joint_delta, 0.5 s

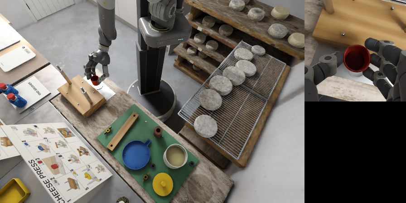R joints 56 39 -32 142 117 59 -85, 189 -453 105, 41 -50 -76, -74 -67 4, 44, tips 0 -32 175, 30 24 177, 0 35 179, -30 26 177. Torso joints 906. Base. Camera 827 -331 856, -44 19 -88, 31 95 5

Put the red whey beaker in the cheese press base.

R515572518486551548460485t500509498i500500500m500486498r500498500 B500500500
